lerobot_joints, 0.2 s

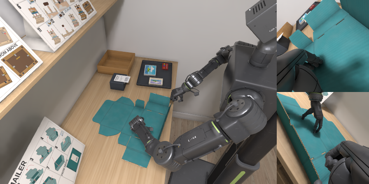R joints 7 62 -55 133 9 -51 48, 331 -159 905, 3 3 -100, 88 47 4, 11, tips 13 12 90, 18 35 54, 5 37 62, -8 34 56, -17 32 50. L joints 42 28 -73 73 79 -39 -46, 485 52 813, 1 -2 -100, -27 96 -2, 81, tips 13 6 103, 18 -89 104, 3 -90 105, -11 -90 102, -24 -88 86. Torso joints 849. Base. Camera 252 688 1763, 27 -68 -69, -93 -38 1
{"right_j1.pos": 6.5, "right_j2.pos": 61.7, "right_j3.pos": -55.5, "right_j4.pos": 133.2, "right_j5.pos": 8.5, "right_j6.pos": -50.5, "right_j7.pos": 48.0, "right_grip.pos": 14, "right_thumb_x.pos": 12.9, "right_thumb_y.pos": 12.3, "right_thumb_z.pos": 90.4, "right_index_x.pos": 17.7, "right_index_y.pos": 35.5, "right_index_z.pos": 53.5, "right_middle_x.pos": 4.8, "right_middle_y.pos": 36.6, "right_middle_z.pos": 62.4, "right_ring_x.pos": -8.3, "right_ring_y.pos": 33.7, "right_ring_z.pos": 55.7, "right_little_x.pos": -17.5, "right_little_y.pos": 32.5, "right_little_z.pos": 50.2, "left_j1.pos": 41.7, "left_j2.pos": 27.6, "left_j3.pos": -73.5, "left_j4.pos": 72.7, "left_j5.pos": 79.3, "left_j6.pos": -39.2, "left_j7.pos": -46.0, "left_grip.pos": 100, "left_thumb_x.pos": 12.9, "left_thumb_y.pos": 6.3, "left_thumb_z.pos": 102.8, "left_index_x.pos": 17.7, "left_index_y.pos": -89.0, "left_index_z.pos": 104.2, "left_middle_x.pos": 3.3, "left_middle_y.pos": -90.0, "left_middle_z.pos": 105.3, "left_ring_x.pos": -10.5, "left_ring_y.pos": -90.1, "left_ring_z.pos": 102.1, "left_little_x.pos": -23.7, "left_little_y.pos": -87.9, "left_little_z.pos": 85.7, "t1.pos": 848.9, "forward.pos": 0.0, "left.pos": 0.0, "turn_left.pos": 0.0}

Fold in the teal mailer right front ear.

{"right_j1.pos": -2.2, "right_j2.pos": 61.1, "right_j3.pos": -54.9, "right_j4.pos": 139.3, "right_j5.pos": -3.6, "right_j6.pos": -61.9, "right_j7.pos": 60.7, "right_grip.pos": 13, "right_thumb_x.pos": 13.0, "right_thumb_y.pos": 11.8, "right_thumb_z.pos": 90.6, "right_index_x.pos": 17.7, "right_index_y.pos": 34.7, "right_index_z.pos": 54.1, "right_middle_x.pos": 4.8, "right_middle_y.pos": 36.6, "right_middle_z.pos": 62.4, "right_ring_x.pos": -8.3, "right_ring_y.pos": 33.6, "right_ring_z.pos": 56.2, "right_little_x.pos": -18.1, "right_little_y.pos": 32.5, "right_little_z.pos": 50.0, "left_j1.pos": 41.7, "left_j2.pos": 26.7, "left_j3.pos": -74.0, "left_j4.pos": 70.9, "left_j5.pos": 79.3, "left_j6.pos": -39.8, "left_j7.pos": -46.5, "left_grip.pos": 100, "left_thumb_x.pos": 11.8, "left_thumb_y.pos": 6.4, "left_thumb_z.pos": 102.7, "left_index_x.pos": 17.7, "left_index_y.pos": -89.0, "left_index_z.pos": 104.2, "left_middle_x.pos": 3.6, "left_middle_y.pos": -88.8, "left_middle_z.pos": 106.2, "left_ring_x.pos": -10.5, "left_ring_y.pos": -90.1, "left_ring_z.pos": 102.1, "left_little_x.pos": -23.7, "left_little_y.pos": -87.9, "left_little_z.pos": 85.7, "t1.pos": 848.6, "forward.pos": 0.0, "left.pos": 0.0, "turn_left.pos": 0.0}
